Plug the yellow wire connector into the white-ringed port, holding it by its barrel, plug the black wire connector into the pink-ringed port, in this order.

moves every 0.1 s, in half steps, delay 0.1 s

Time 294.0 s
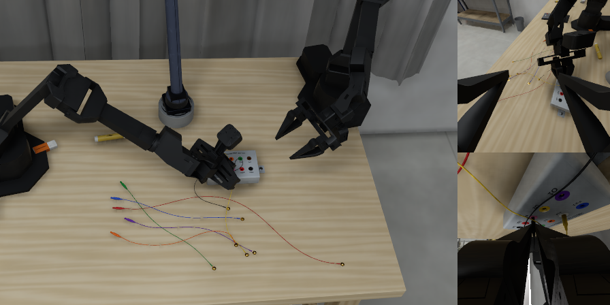C553 R542838492560567544444495583004 L565799479426556463461509592066

R487510495
R486510496
R486508496
hold
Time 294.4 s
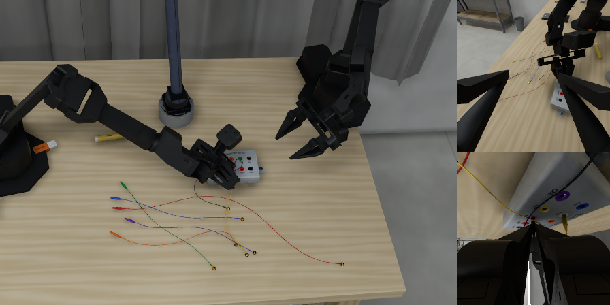C553 R542838492559567544444495583004 L565799479426556463461509592066

hold
hold
R489512495
R489520495498498506500
R490524494
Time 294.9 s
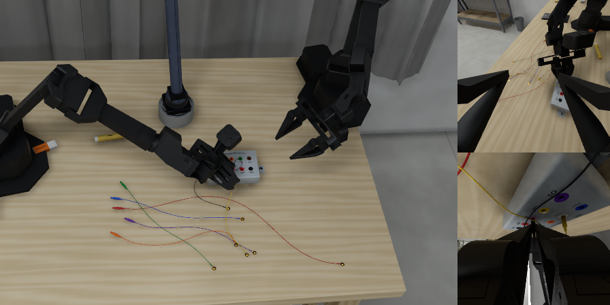C553 R542838492559567544444495583005 L565799479426556463461509592066

R490530494
hold
R490530494
hold
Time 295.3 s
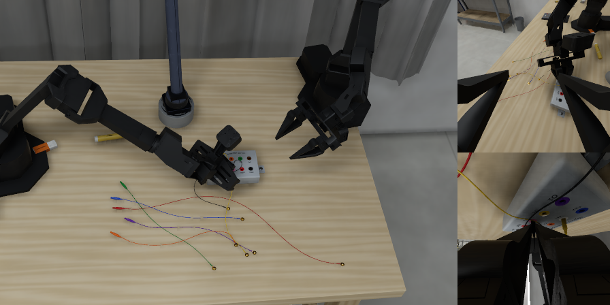C553 R542839492559567544444495582004 L565799479426556463461509592066

hold
hold
R497502497497500501500
R503482499499500497512
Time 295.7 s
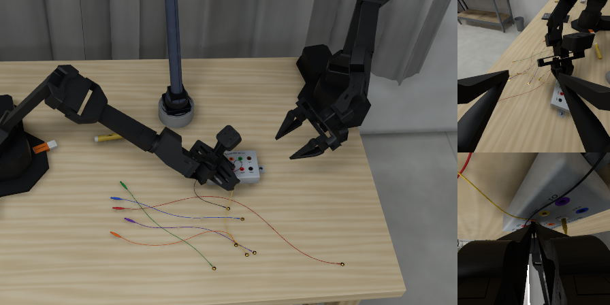C553 R542839492559567544444495582004 L565799479426556463461509592066

R503478499500500496500
hold
hold
hold
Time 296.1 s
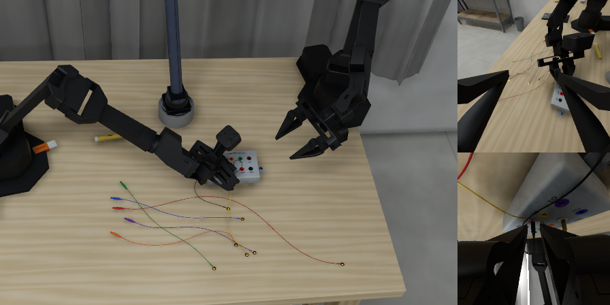C553 R542839492559568544443496582016 L565799479426556463461509592066

hold
hold
R494460489
R481442477
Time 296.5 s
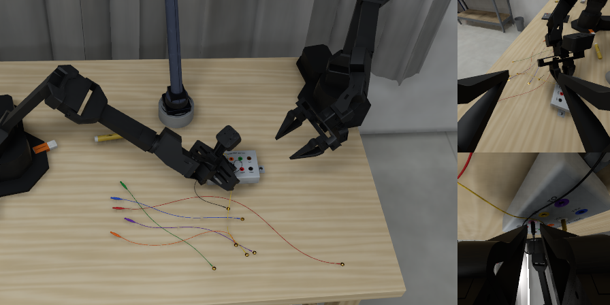C553 R542840492559568544443495582016 L565799479426556463461509592066

R471416466
R465386455
R462372456
R462372460497500492514
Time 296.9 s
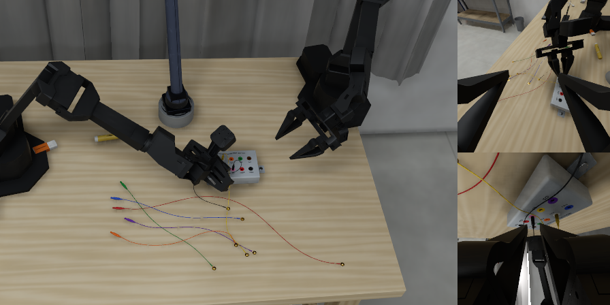C553 R536831487558568545444494582016 L565799479426556463461509592066

R470384472
R477402482
R489426491
hold
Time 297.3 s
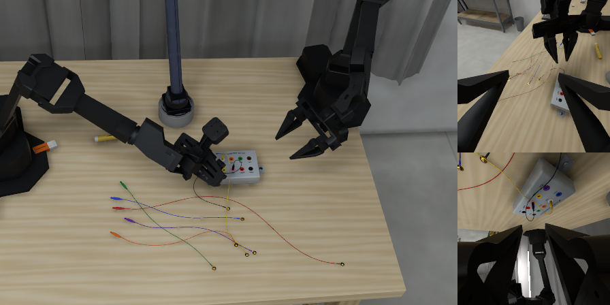C553 R531820483558568544443494582030 L565799479426556463461509592066

hold
R503454497
hold
hold
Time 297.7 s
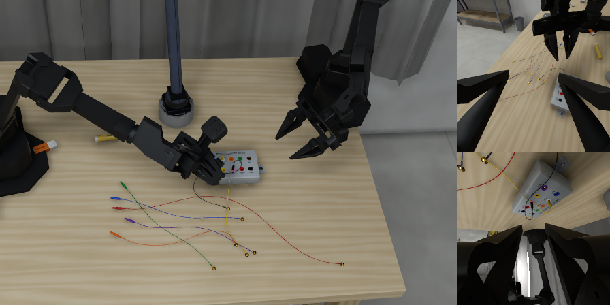C553 R531820483557569545443494582030 L565799479426556463461509592066

hold
hold
hold
hold
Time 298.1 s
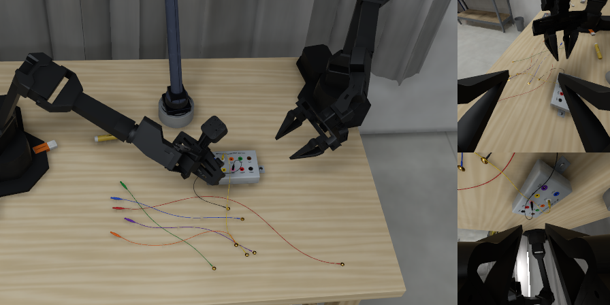C553 R531820483557569545443494582030 L565799479426556463461509592066

hold
hold
hold
hold
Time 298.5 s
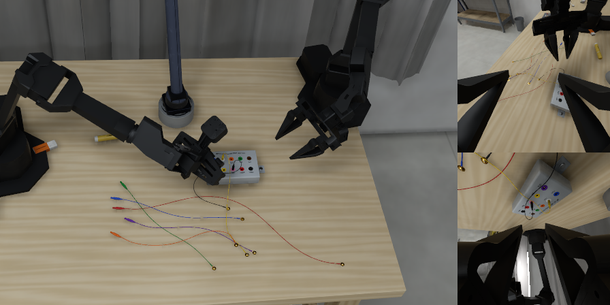C553 R531820483557569545443494582030 L565799479426556463461509592066

done
